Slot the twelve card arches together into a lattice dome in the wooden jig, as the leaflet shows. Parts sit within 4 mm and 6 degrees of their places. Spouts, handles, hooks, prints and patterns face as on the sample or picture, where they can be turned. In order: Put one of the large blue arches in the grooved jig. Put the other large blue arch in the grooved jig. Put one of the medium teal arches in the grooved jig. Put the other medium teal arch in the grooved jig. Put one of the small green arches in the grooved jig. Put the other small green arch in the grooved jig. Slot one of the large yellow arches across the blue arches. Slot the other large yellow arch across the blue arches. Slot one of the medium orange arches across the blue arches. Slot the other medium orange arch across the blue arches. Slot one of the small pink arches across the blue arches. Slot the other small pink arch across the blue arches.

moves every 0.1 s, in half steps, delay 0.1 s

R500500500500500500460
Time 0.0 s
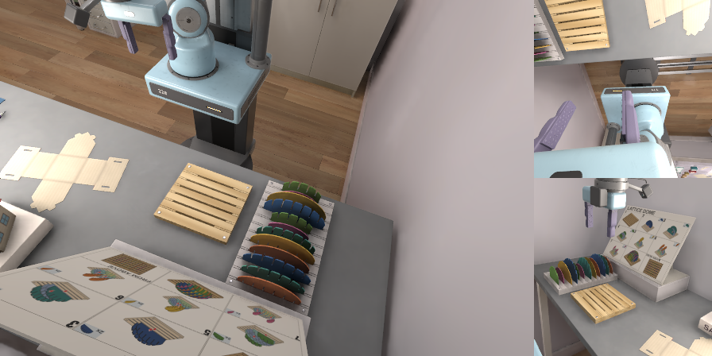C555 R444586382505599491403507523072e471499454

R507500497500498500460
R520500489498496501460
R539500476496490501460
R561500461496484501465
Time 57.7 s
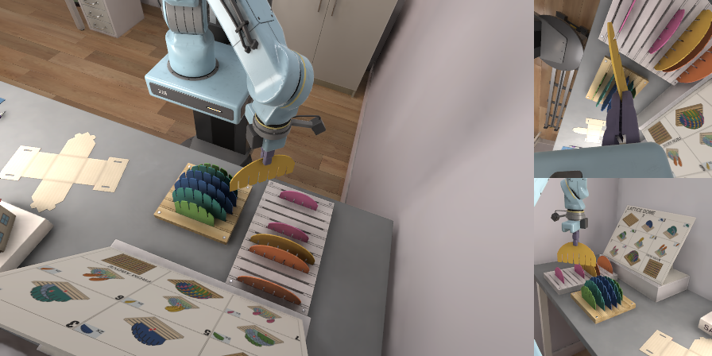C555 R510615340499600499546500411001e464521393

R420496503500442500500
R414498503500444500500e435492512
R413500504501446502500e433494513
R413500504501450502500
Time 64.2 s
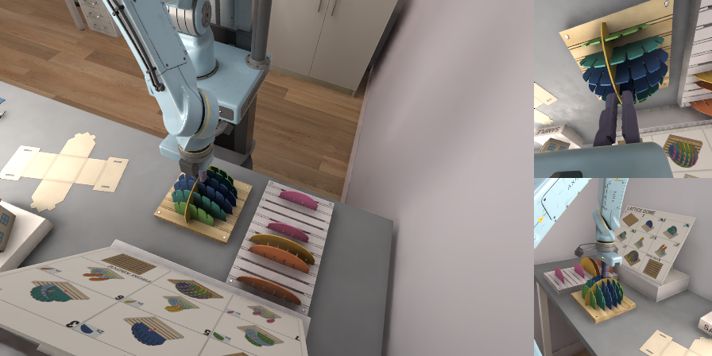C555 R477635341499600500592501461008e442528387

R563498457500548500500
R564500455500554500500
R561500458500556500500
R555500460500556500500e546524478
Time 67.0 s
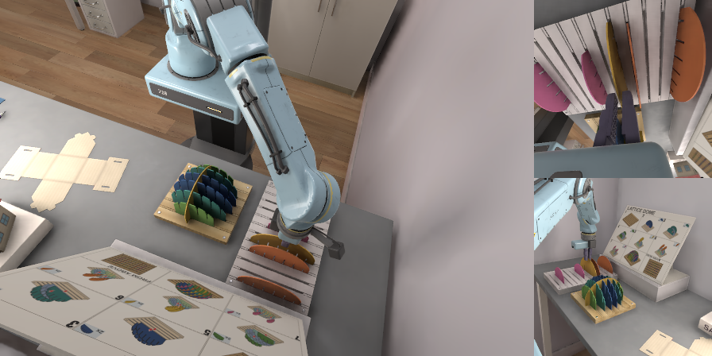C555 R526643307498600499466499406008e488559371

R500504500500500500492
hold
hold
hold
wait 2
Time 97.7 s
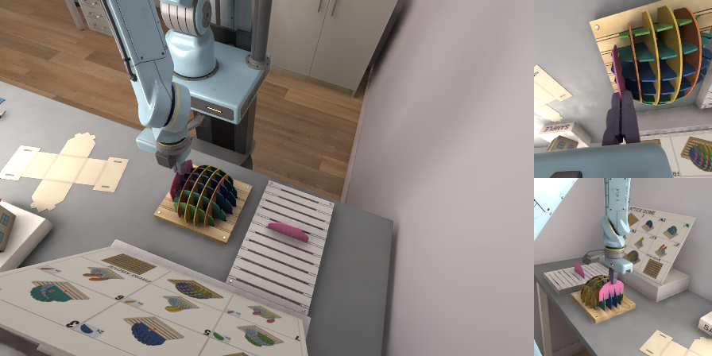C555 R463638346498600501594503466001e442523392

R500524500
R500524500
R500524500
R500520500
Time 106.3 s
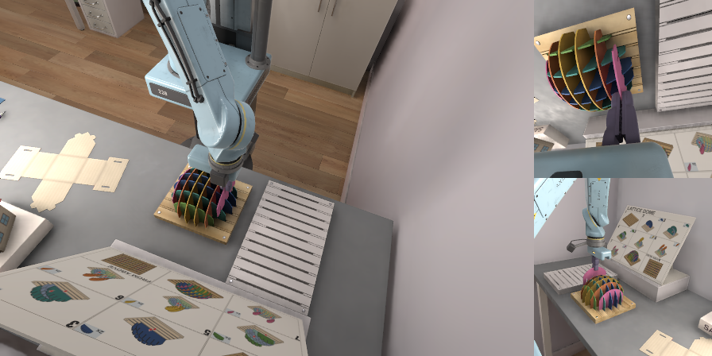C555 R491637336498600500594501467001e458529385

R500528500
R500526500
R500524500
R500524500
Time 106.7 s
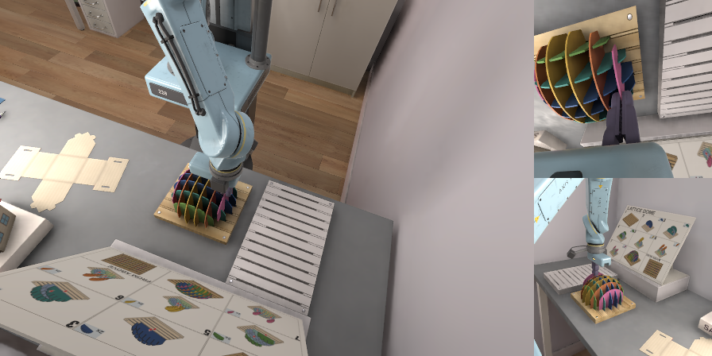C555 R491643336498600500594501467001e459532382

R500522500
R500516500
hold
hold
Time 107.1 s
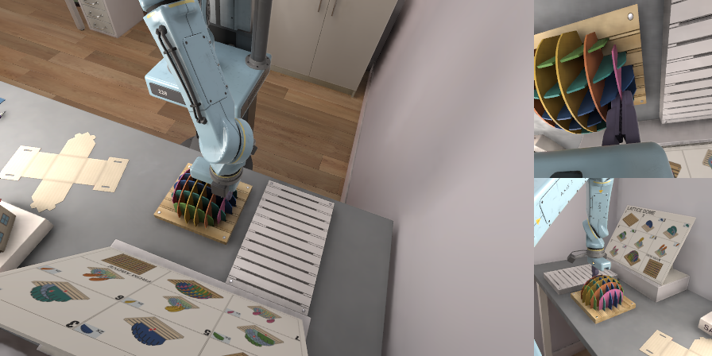C555 R491647336498600500594501467001e460535380

R500502500
hold
R500502500500500500510
R500502500500500500503
hold
R503496500
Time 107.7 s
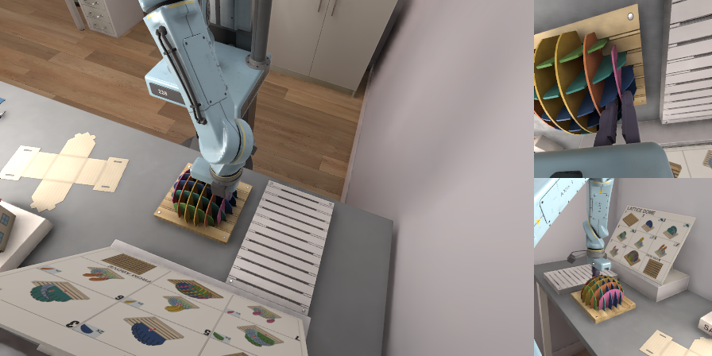C555 R491647336498600500594501467008e460535379

R504488499
R502480499
R500474500
R500466500
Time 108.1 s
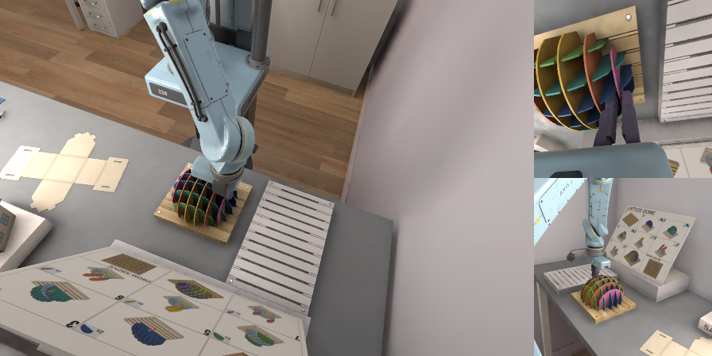C555 R492645336498600500594501466008e459534380

R500458500499500498500
R500442500492500496500
R500422500483500495500
R498406507474500493500
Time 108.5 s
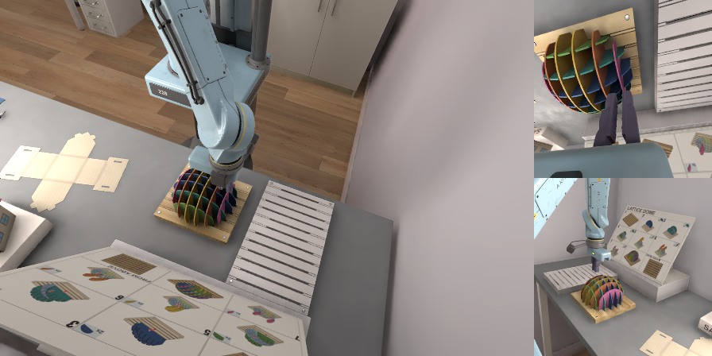C555 R492635336500600497594499466008e458528386

R494402518467500491522
R489416537468500490500
R486434553472500491500
R484464549482500494500
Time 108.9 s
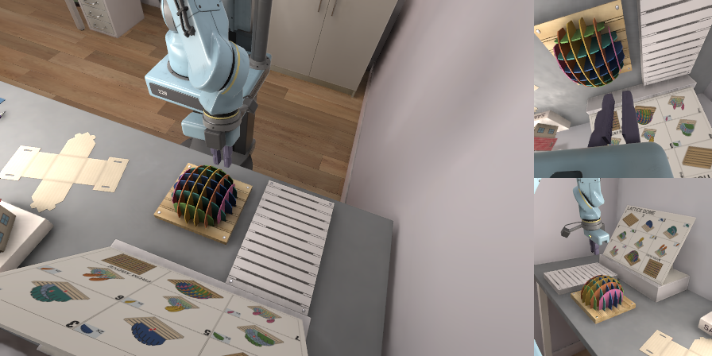C555 R491615340506597475594486468018e456513405

R488488536492500496500
R494500518
R498500507
hold
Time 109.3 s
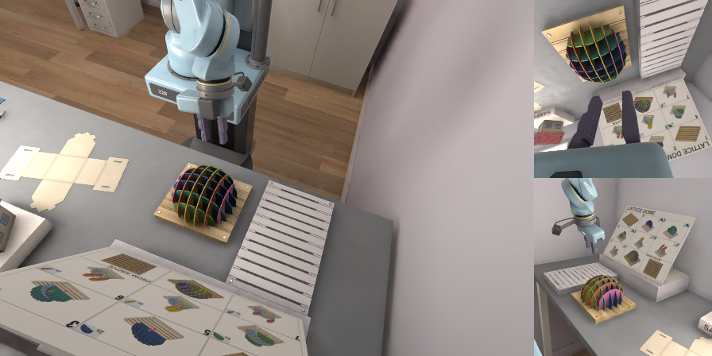C555 R488611348509594467593480470030e455506417

hold
hold
hold
hold
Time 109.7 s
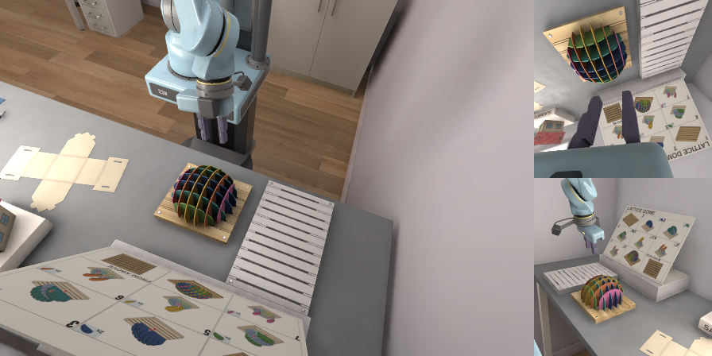C555 R488611348509594467593480469030e455506417

hold
hold
hold
hold
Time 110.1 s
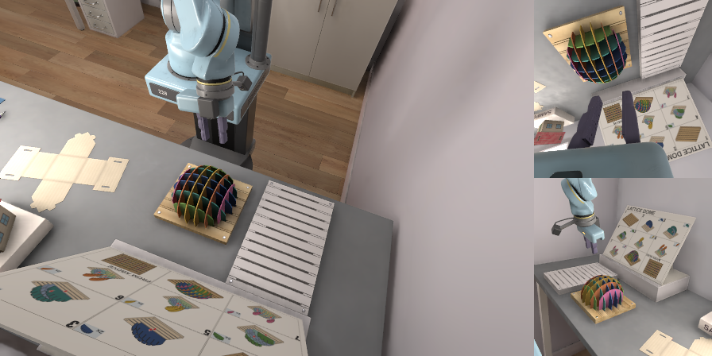C555 R488611348509594467593480469030e455506417

hold
hold
hold
hold
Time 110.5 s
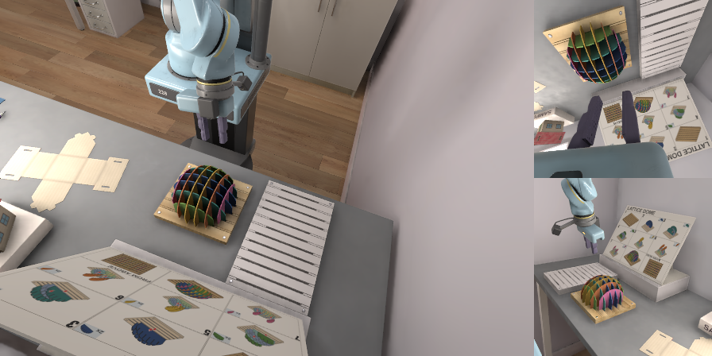C555 R488611348509594467593480469030e455506417

done
